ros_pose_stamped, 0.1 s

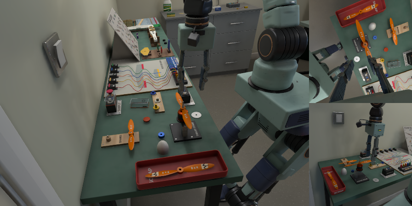R 341 7 167, 4 0 -100, 98 -22 4, 52. Camera 567 540 494, -15 -81 -57, -97 23 -8
pose: {position: {x: 0.3411, y: 0.0073, z: 0.1668}, orientation: {x: 0.779, y: 0.626, z: 0.017, w: 0.013}}
gripper: {position: 0.0519}

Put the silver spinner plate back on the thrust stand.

pose: {position: {x: 0.3168, y: -0.0128, z: 0.1346}, orientation: {x: 0.803, y: 0.596, z: 0.007, w: 0.005}}
